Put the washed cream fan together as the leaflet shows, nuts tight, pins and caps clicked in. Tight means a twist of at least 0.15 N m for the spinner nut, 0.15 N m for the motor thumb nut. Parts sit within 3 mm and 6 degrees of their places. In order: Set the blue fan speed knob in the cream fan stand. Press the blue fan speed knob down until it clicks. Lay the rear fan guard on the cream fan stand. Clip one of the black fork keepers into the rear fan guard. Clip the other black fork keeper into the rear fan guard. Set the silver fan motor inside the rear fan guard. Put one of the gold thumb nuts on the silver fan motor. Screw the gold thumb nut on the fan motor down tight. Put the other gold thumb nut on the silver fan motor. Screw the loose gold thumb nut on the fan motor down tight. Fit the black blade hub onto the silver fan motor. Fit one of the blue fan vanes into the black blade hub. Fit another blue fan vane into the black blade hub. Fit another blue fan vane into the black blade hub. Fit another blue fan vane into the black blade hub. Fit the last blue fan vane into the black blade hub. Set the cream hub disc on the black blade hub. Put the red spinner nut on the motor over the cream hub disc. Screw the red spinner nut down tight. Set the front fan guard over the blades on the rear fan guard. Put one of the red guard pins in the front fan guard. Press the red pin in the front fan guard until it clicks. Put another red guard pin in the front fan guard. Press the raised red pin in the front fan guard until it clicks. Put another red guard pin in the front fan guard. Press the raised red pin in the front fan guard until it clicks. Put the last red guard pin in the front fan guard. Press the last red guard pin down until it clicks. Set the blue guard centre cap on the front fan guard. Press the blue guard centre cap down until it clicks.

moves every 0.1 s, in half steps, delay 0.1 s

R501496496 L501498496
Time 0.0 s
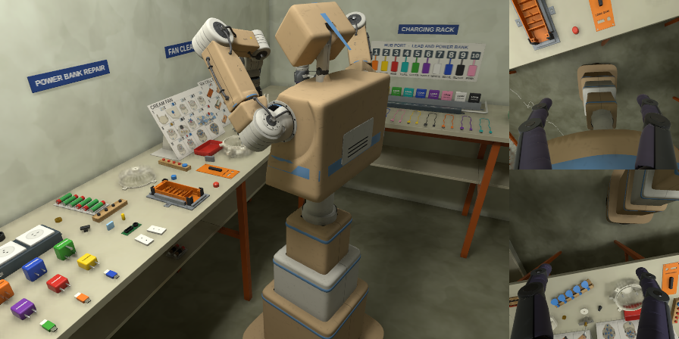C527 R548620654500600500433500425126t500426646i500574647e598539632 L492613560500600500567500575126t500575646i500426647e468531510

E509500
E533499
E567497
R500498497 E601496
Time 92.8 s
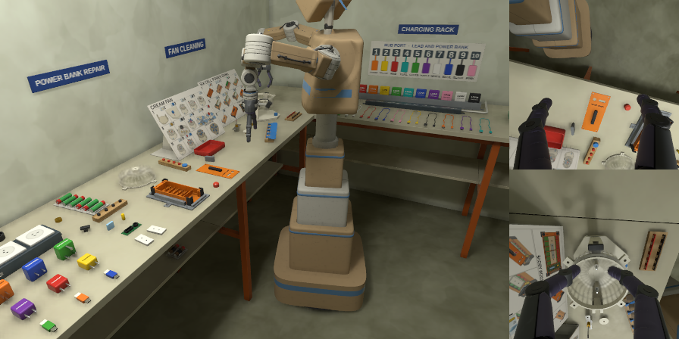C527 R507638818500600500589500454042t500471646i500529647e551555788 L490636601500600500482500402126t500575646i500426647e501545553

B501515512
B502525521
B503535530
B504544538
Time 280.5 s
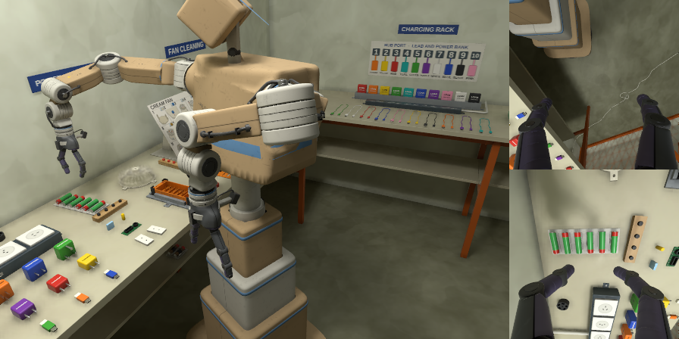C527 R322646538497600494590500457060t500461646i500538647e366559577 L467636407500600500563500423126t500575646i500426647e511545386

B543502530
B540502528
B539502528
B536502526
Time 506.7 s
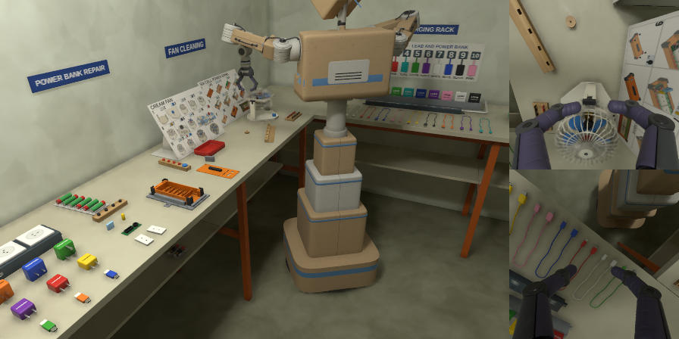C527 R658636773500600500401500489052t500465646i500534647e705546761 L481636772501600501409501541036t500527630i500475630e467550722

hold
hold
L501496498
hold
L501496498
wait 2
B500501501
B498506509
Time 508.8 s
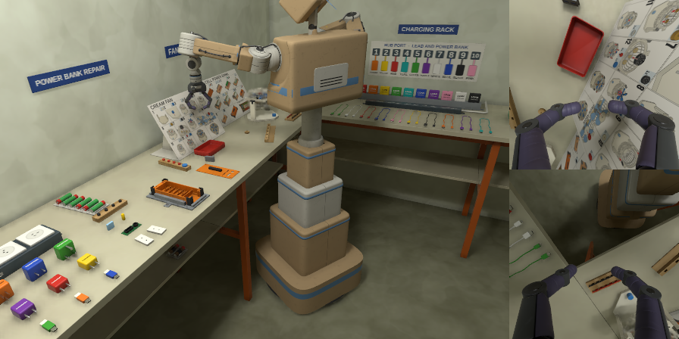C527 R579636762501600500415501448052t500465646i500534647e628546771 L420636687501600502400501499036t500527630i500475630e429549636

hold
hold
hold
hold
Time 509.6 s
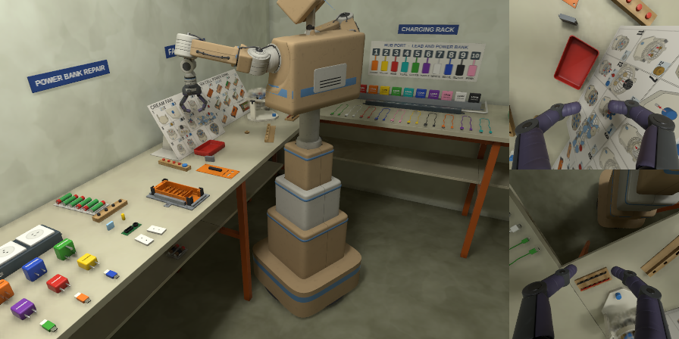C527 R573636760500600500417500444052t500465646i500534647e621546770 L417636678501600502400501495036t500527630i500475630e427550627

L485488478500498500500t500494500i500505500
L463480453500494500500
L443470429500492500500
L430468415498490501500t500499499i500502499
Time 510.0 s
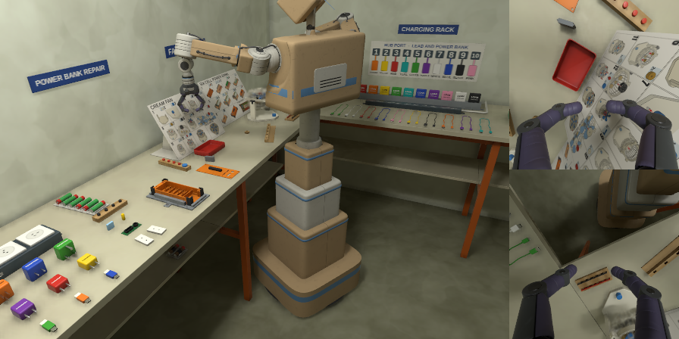C527 R573636760500600500417500445052t500465646i500534647e621546770 L415635676501600502400501494031t500524630i500476630e427549623

L423472405498488501500t500495497i500509496
L421488406498488501500t500501499i500503499
L429526414496490502500t500495498i500512496
L440566428497492503500t500502502i500496503
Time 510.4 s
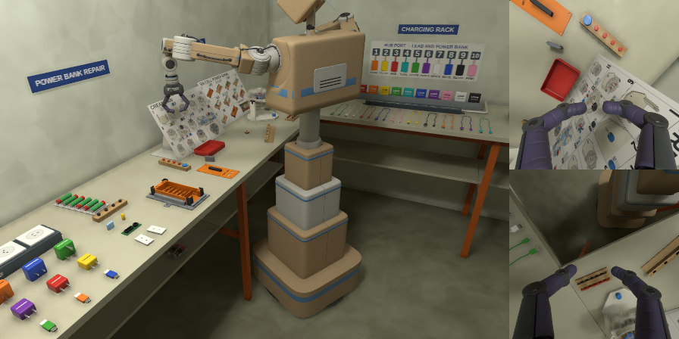C527 R573636760500600500417500445052t500465646i500534647e621546770 L397630656501600502401502485018t500519628i500484628e427550613

L450594439497492503500
L454604444499492503500i500493503
L459606449499494503500t500501501e491564519
L463600453499496503500e494568529
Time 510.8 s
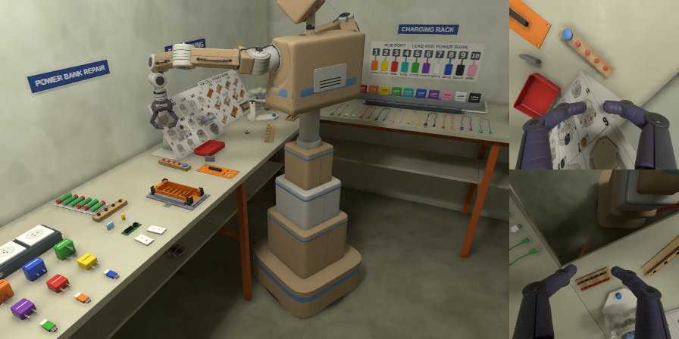C527 R573636760500600500417500445052t500465646i500534647e621546770 L387645644501600500402501480021t500520629i500482630e426559613

L474588463499496503500e496562530
L484564481
L494534492
L501510497
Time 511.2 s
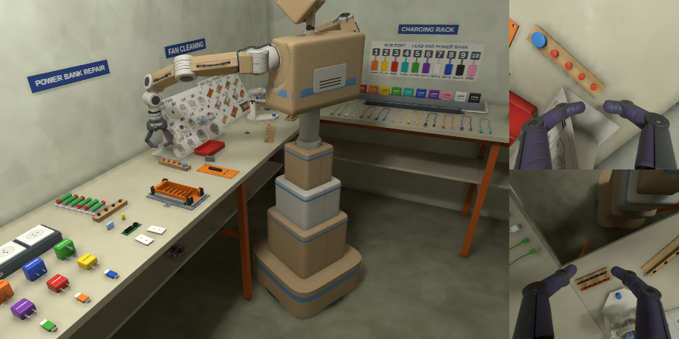C527 R573636760500600500417500445052t500465646i500534647e621546770 L380664636501600500403501477024t500521630i500480631e425571618

hold
L504496500
hold
hold
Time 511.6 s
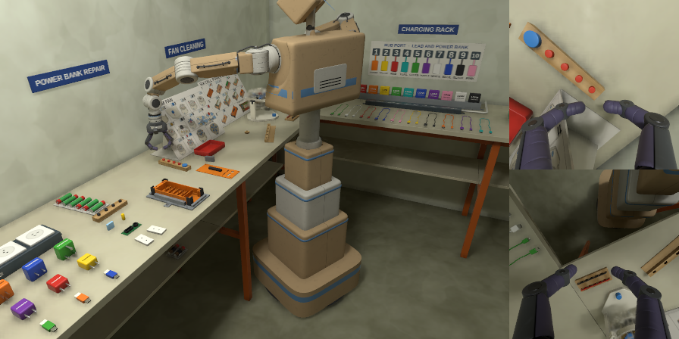C527 R573636760500600500417500445052t500465646i500534647e621546770 L379667635500600500403500477024t500521630i500480631e425572618

L506514499
L510532498499498503500
L510546498
L508548498
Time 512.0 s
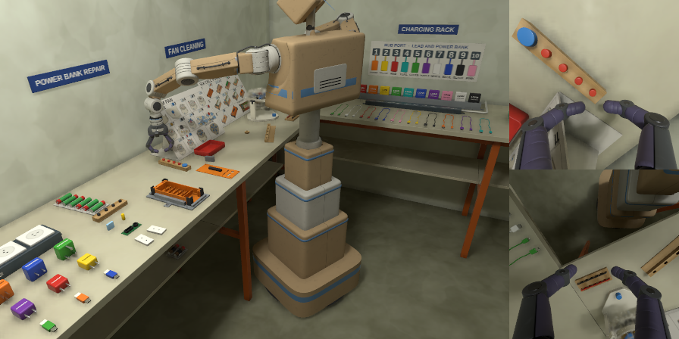C527 R573636760500600500417500445052t500465646i500534647e621546770 L380672635500600499403500476024t500521630i500480631e426574619

L506542499
L504530500
L504514498
hold
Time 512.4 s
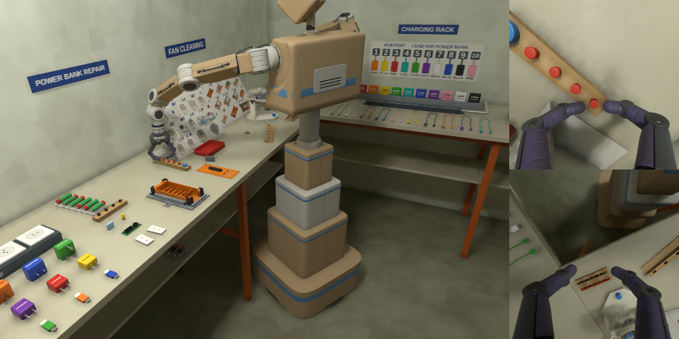C527 R573636760500600500417500445052t500465646i500534647e621546770 L380680635500600499403500476024t500521630i500480631e426580622

hold
hold
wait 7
L505498497
hold
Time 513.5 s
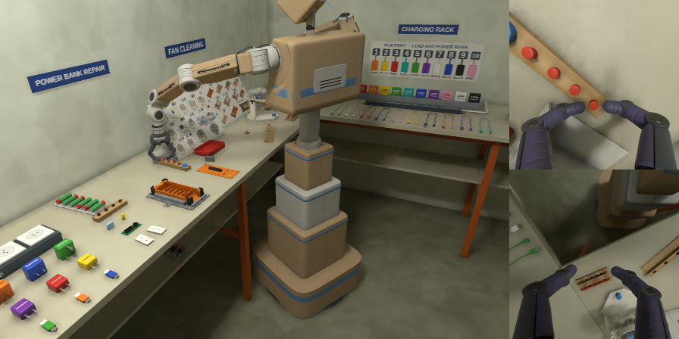C527 R573636760500600500417500445052t500465646i500534647e621546770 L380681635499600500403499476024t500521630i500480631e427580622

L504498500t500494500i500505500
hold
Lt500494500i500505500
L504496498t500497500i500505500
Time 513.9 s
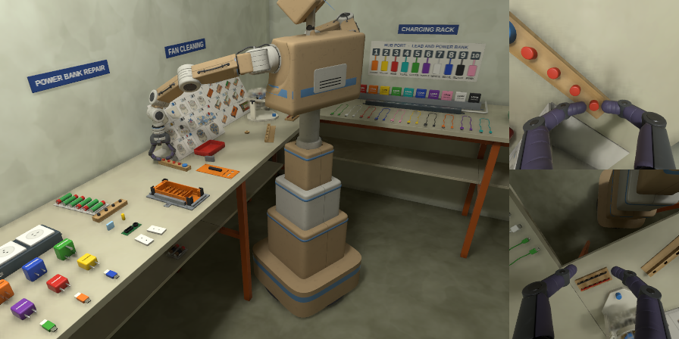C527 R573636760500600500417500445052t500465646i500534647e621546770 L380681635499600500403499476019t500518630i500482631e427581622

Lt500498500i500505500
Lt500502500i500501500
L504498498t500500498i500502498
L504500498t500498497i500505496
Li500505497
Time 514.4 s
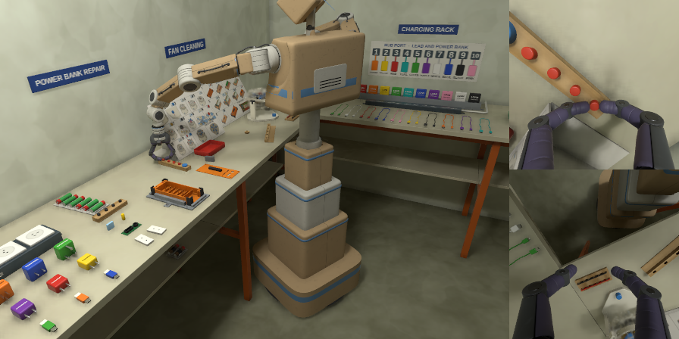C527 R573636760500600500417500445052t500465646i500534647e621546770 L380682635499600500403499476012t500515630i500486631e427581622

L504498500t500497499
L504498500i500504499
L504500498
hold
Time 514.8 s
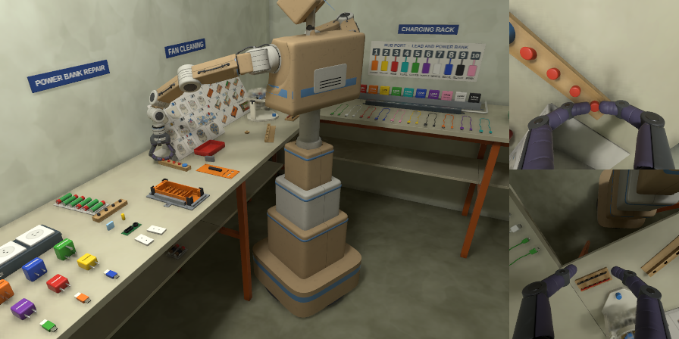C527 R573636760500600500417500445052t500465646i500534647e621546770 L380682635499600500403499476010t500514629i500488629e427581622

hold
L504498500
hold
hold
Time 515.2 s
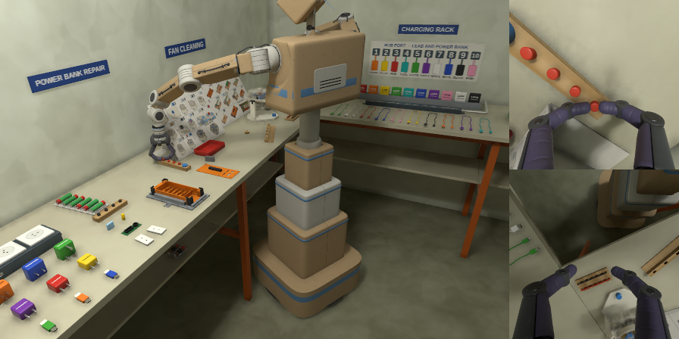C527 R573636760500600500417500445052t500465646i500534647e621546770 L380682635499600500403499476010t500514629i500488629e427581622

hold
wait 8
L504482498
L504468498
L504460498
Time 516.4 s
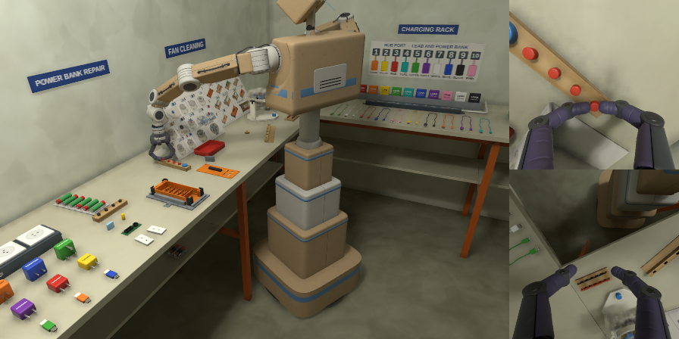C527 R573636760500600500417500445052t500465646i500534647e621546770 L380681635499600500403499476010t500514629i500488630e427580621

L504460500
L506472499
hold
hold
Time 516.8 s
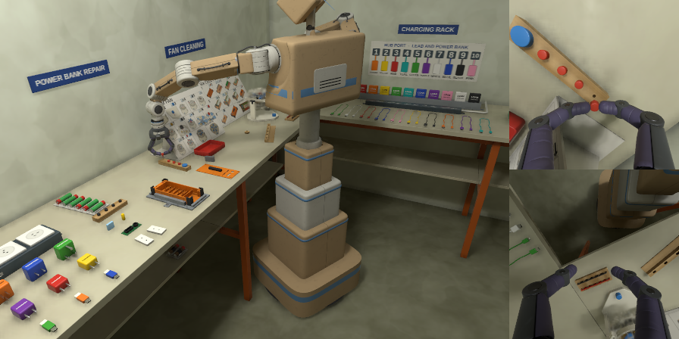C527 R573636760500600500417500445052t500465646i500534647e621546770 L381674635499600500403499476010t500514629i500488630e426575618

hold
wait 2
L503496501
hold
hold
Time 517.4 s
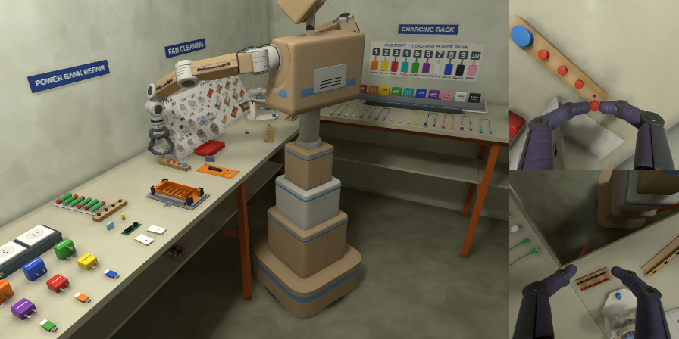C527 R573636760500600500417500445052t500465646i500534647e621546770 L380674635499600500403499476010t500514629i500488630e426575618

L504496500
hold
L504492500
L506466499
L512438503
L545426521500498500500
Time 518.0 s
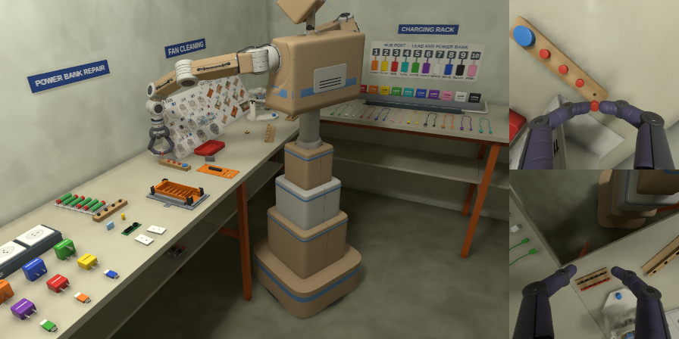C527 R573636760500600500417500445052t500465646i500534647e621546770 L381672635499600499403499476010t500514629i500488630e426574617

L582430539499496498500
L604444553499496498500
L615456559501496497500
L620464564501494497500
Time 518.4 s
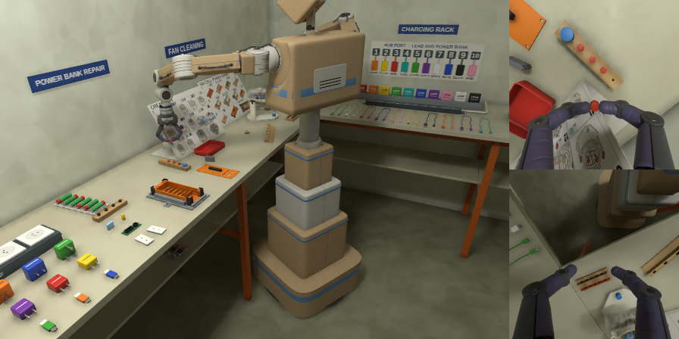C527 R573636760500600500417500445052t500465646i500534647e621546770 L394659642499600500403499474010t500514629i500488630e427567606

L616466565501494497500e497486517
L607472578501494497500e490482551
L594480593
L576490608498496496500t500497499i500505498e489478611
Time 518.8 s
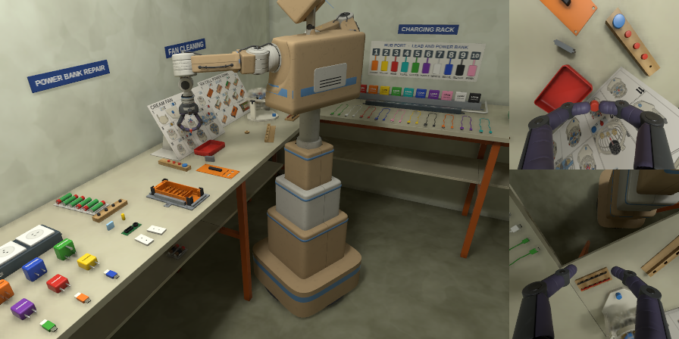C527 R573636760500600500417500445052t500465646i500534647e621545770 L414653654498600500404498471010t500514629i500488630e427564608

L564494620498496496500e499476631
L554494622501494497500e512476631
L555494624e523480630
L553498619502496499500
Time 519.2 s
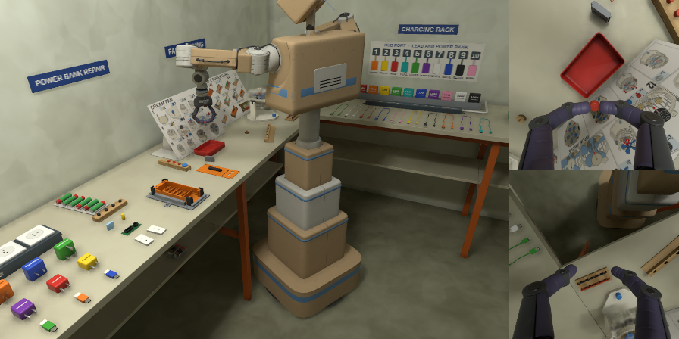C527 R573636760500600500417500445052t500465646i500534647e621546770 L430651681500600500405499467010t500514629i500488630e426559632

L550500613502496499500
L539514585
L524522553
L511516524503498501500
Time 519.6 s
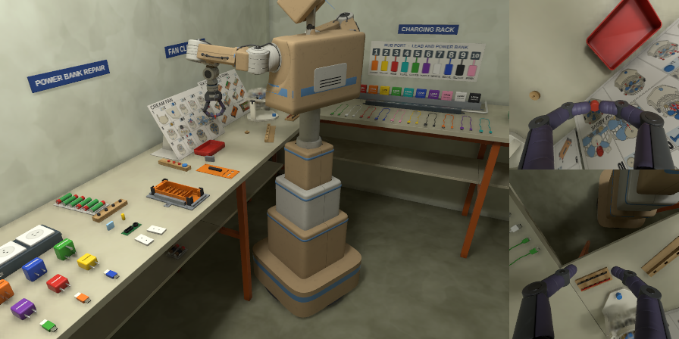C527 R573636760500600500417500444052t500465646i500534647e621546770 L440652703500600499406500465010t500514629i500488630e434559655

hold
hold
hold
L501498497
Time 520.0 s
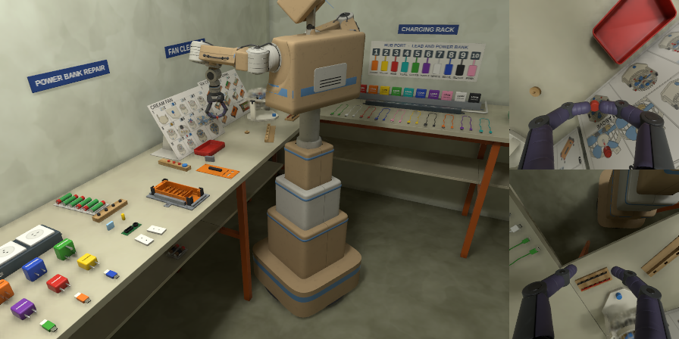C527 R573636760500600500417500444052t500465646i500534647e621546770 L441655707500600500407500464010t500514629i500488630e435561658

hold
L498498496
L498500496
hold
hold
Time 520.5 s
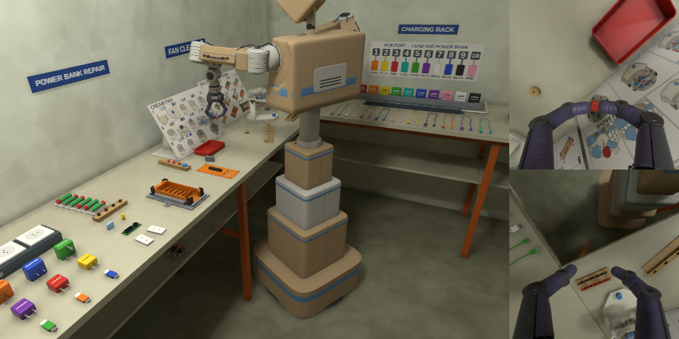C527 R573636760500600500417500445052t500465646i500534647e621546770 L441655707500600501407500464010t500514629i500488630e435561658

L501496497
hold
B501496498
B505485491
B509471481
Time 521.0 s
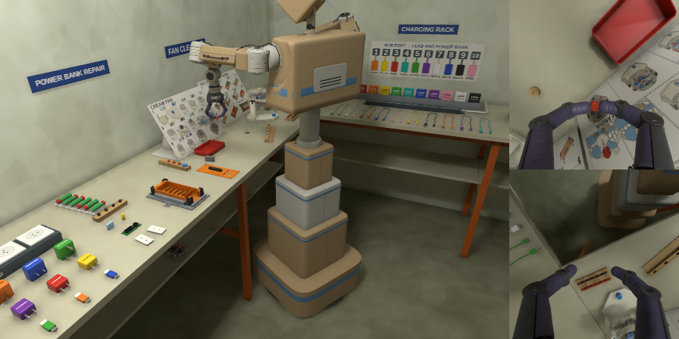C527 R574636760500600500417500445052t500465646i500534647e622546771 L441655707500600501407500464010t500514629i500488630e435561659

L509496505498500501500 B512458472
B515449467
B516446466
B515448467
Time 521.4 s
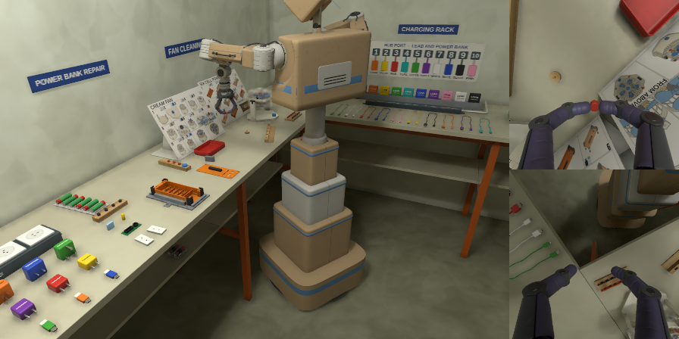C527 R592636772500600500413500451052t500465646i500534647e641546778 L456655728500600500404500471010t500514629i500488630e447561681

B512459474
B508473482
B504488491
hold
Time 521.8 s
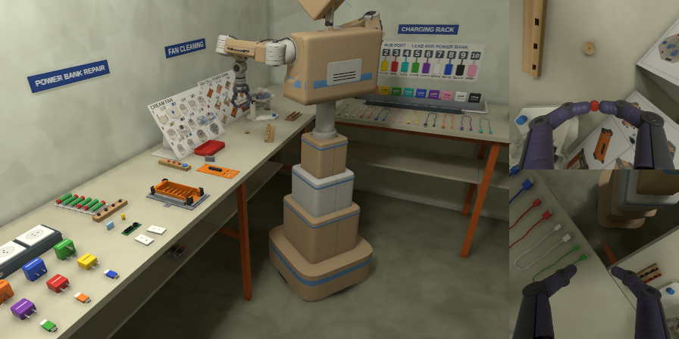C527 R613637783500600500409500458052t500465646i500534647e661545786 L474655750499600500402499479010t500514629i500488630e460561702

hold
hold
hold
hold
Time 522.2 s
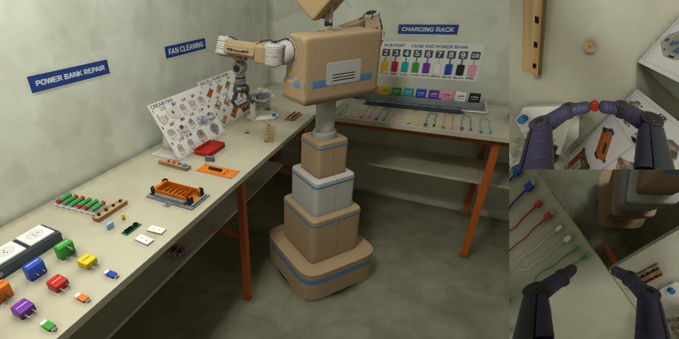C527 R613636783500600500409501458052t500465646i500534647e662546786 L473655750500600500402500479010t500514629i500488630e461561704

hold
hold
L517492511
L536488529500498500500
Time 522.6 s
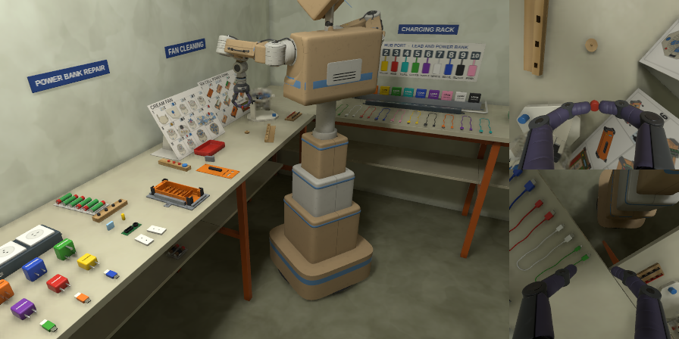C527 R613636783500600500409500458052t500465646i500534647e662546786 L474655751500600500402500479010t500514629i500488630e461561704

L558482548
L572480558500496500500
L579476565498496501500
L582476566498496501500e596482568
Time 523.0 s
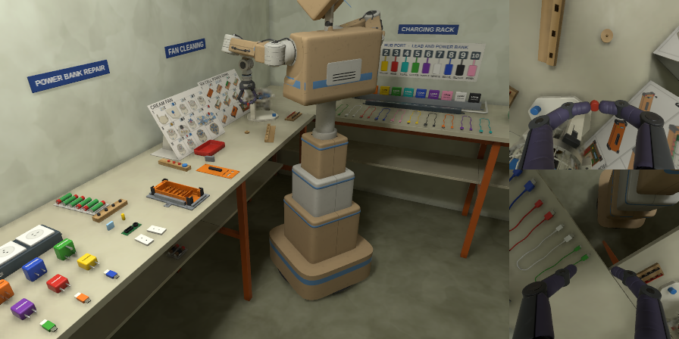C527 R613636783500600500409500458052t500465646i500534647e662546786 L484652760500600500403500477010t500514629i500488630e469561712

L578476563500496500500
L572476558
L559482545500498500500
L541486533
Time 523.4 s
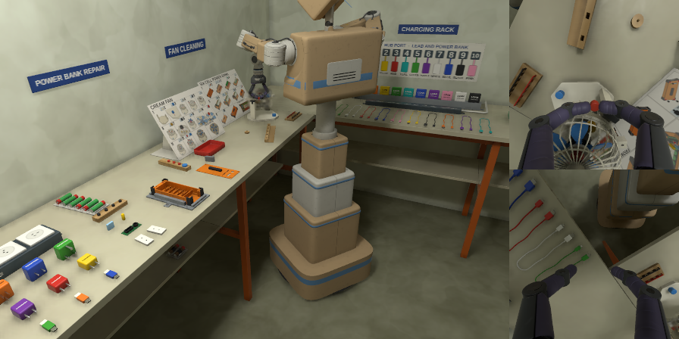C527 R613636783500600500409500458052t500465646i500534647e662546786 L498648772500600499403499475010t500514629i500488630e488559724

L520492516
hold
L499498496
hold
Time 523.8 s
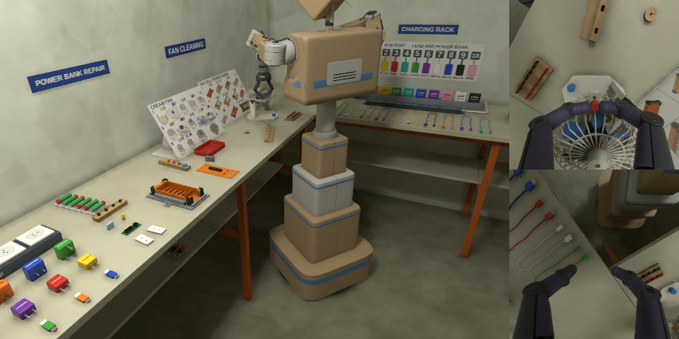C527 R613636783500600500409500458052t500465646i500534647e662546786 L506646778499600498403499474010t500514629i500488630e498559728

L499498496
L499506498
L500512500503498501500
L500508500
